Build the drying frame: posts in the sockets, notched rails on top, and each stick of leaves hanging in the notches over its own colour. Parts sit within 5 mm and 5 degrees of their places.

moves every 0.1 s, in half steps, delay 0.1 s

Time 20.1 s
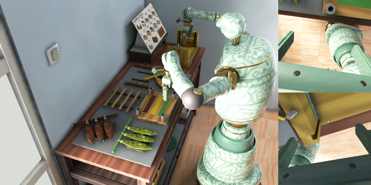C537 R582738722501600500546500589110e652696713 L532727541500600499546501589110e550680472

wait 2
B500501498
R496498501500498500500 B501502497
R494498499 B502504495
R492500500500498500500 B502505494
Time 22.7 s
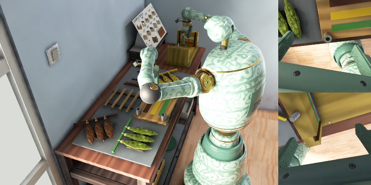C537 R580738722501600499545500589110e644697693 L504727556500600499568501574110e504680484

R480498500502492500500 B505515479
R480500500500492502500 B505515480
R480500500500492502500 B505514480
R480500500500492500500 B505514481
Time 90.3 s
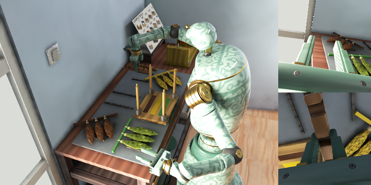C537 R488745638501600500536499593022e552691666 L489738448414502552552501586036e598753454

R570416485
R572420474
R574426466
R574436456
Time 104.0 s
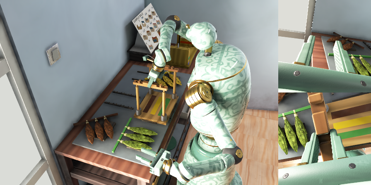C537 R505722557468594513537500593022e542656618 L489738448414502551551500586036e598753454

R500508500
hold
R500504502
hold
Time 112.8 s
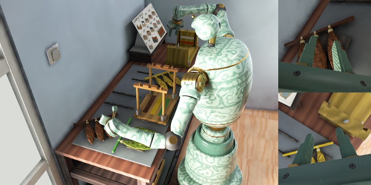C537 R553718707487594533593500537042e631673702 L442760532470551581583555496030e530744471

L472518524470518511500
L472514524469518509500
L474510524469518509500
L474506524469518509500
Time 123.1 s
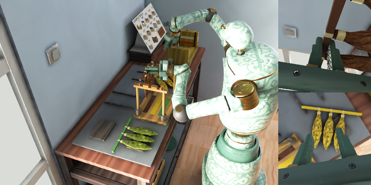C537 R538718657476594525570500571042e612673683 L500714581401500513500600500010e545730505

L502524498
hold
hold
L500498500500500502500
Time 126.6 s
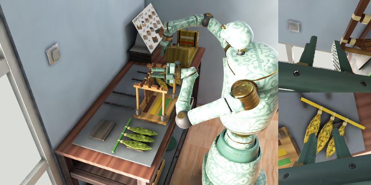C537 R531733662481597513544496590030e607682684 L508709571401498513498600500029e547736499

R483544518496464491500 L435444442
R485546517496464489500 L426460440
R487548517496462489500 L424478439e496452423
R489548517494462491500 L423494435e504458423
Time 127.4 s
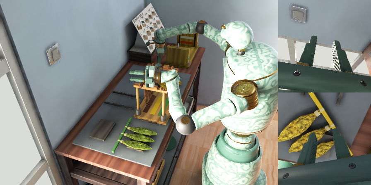C537 R525754670495600497489502599030e599694682 L477699545401499512498600499029e545718469

R496546509494464491500 L432534433
R498546509494468493500 L434534430500500498500
R499544504495478497500 L441532435
R500538502497486497500 L448528439
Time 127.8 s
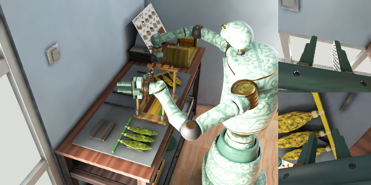C537 R523765673503600491463509592030e593700678 L461706530401500512499600499029e549716459

R500520502 L461520451
L474512465
L490504484
L499500496
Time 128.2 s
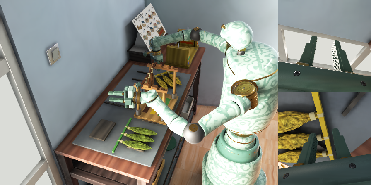C537 R523771673506599490457511590030e591703677 L451711519401500513500600499029e551716456

hold
hold
R503522495
R504544491500500502500 L502498500
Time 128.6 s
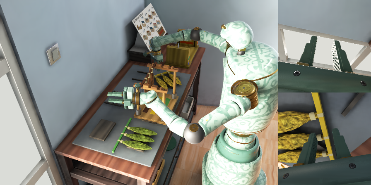C537 R523771673505599490457511590030e591703677 L451711518401500513500600499029e551716455

R504552491
R505544495
R503532497
R502520498
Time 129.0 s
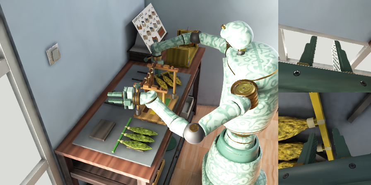C537 R524782671505599491457511590030e591708676 L451712518401500513500600499029e551716455

R502510498
R502504500
hold
R502500500
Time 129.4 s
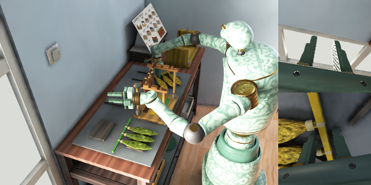C537 R524784671505599491457511590030e591710676 L451711518401500513500600499029e551716455

R502500500500500500470
hold
hold
hold
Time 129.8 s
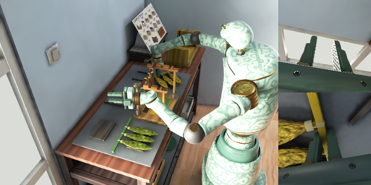C537 R524784671505599491457511590011e591710676 L451711518401500513500600499029e551716455

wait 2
R500466500
R500432498
R501406494503496503500e511450514
R501396487506490507500e520444516
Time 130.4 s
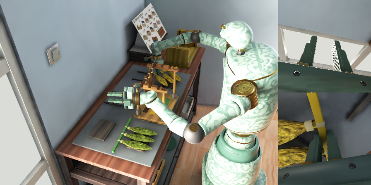C537 R524777671504599491457510590011e592707677 L451711518401500513500600499029e551716455

R498392482509484512500
R495394478514480517500
R495392475517478521500
R496392470517476523500
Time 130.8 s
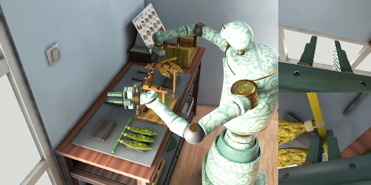C537 R523754667495600499447498585011e597695681 L451711518401500513500600499029e551716455

R495394468518478525500
R493392467520478524500
R492394465519480523500
R492396463520482524500
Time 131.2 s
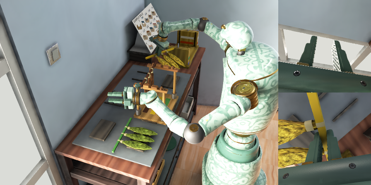C537 R522730661475596511435475572011e601687682 L451711518401500513500600499029e551716455

R493396459520482526500e502456489
R494396454520482526500
R493400450520484526500
R492402442520486526500
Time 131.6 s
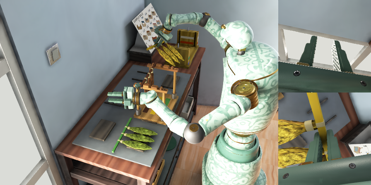C537 R520707652455587520433452557011e602678680 L451711518401500513500600499029e551716455

R491408437520488526500
R491410430520488528500
R493422422521488530500
R492430414521490530500
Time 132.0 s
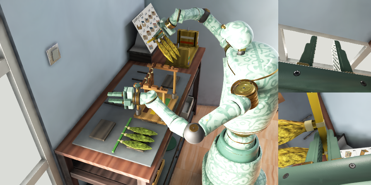C537 R517686638436571528441431541011e598669674 L451712518401500513500600499029e551716455

R491438408521492530500
R492446406519492531500
R490454404519494533500
R489464402519496533500
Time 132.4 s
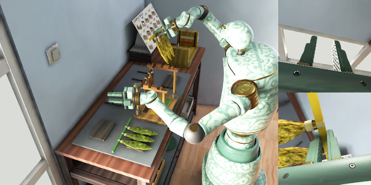C537 R515672618419549533457413525011e592660663 L451712518401500513500600499029e551716455

R487478399519496533500
R487492399519498533500
R490504404519498533500
R495518411516498529500
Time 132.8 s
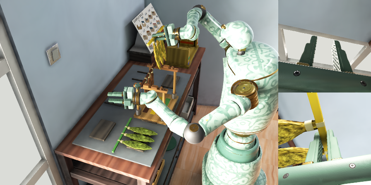C537 R512667596410522537481402510011e583653644 L451711518401500513500600499029e551716455

R502542434511500524500
R508566459508500517500
R507590476
R503604487502500502500
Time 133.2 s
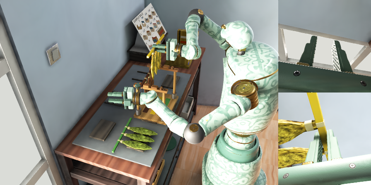C537 R511676581407500537500400500011e576653627 L451711518401500513500600499029e551716455

R503608493
R503606495
R502604498
R502594500
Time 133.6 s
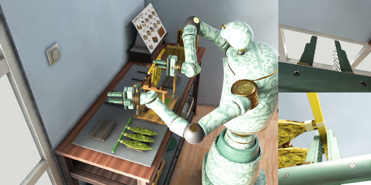C537 R512700578407499537501400499011e570661618 L451712518401500513500600499029e551716455

R502572500
R502548500
R502524502
R502506502
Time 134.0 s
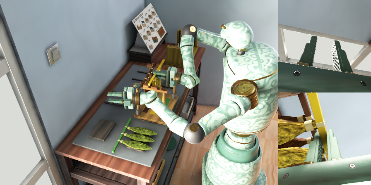C537 R512717578407499537501400499011e566669612 L451711518401500513500600499029e551716455

hold
hold
R500500500
R500504500500502500500
R500506500
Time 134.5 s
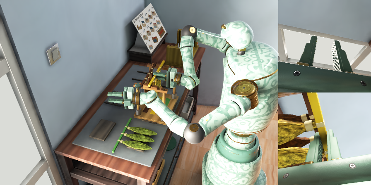C537 R512718578407499537500400499011e566670612 L451711518401500513500600499029e551716455

R500508500500502500500
R500508502
R502508502
R502508500
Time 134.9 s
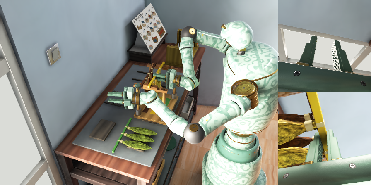C537 R511720578408499538500400499011e565671610 L451712518401500513500600499029e551716455

R500506500
R500506500
R502508502
R502506500
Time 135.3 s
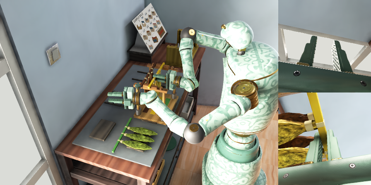C537 R511722578408499538500400499011e565672610 L451711518401500513500600499029e551716455

hold
hold
R500500500498500500520
hold
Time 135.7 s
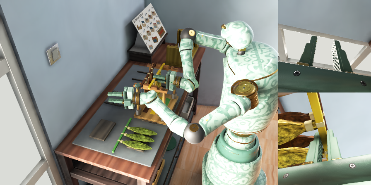C537 R511722578408499538501400499011e565673609 L451711518401500513500600499029e551716455

R502500502500500500500
hold
R502498500
hold
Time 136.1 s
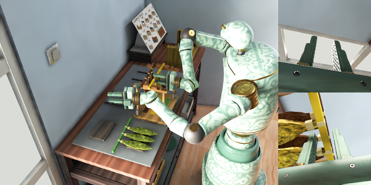C537 R511723578408499538500400499031e565673609 L451711518401500513500600499029e551716455

hold
hold
hold
hold
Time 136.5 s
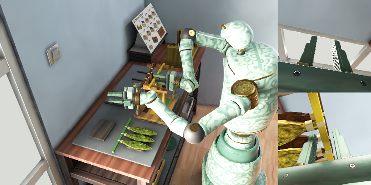C537 R511723578408499538500400499031e565673609 L451711518401500513500600499029e551716455

R525498491
R550494485
R556476502499502494500
R547458529497504488500
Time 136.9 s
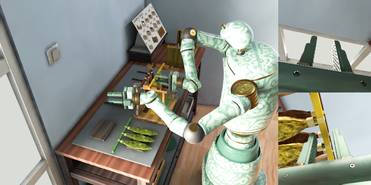C537 R516722576407499538500400499031e566670605 L451712518401500513500600499029e551716455

R533448558495508478500
R519446580494512471500e520468631
R506452597493514469500
R495460603494514473500
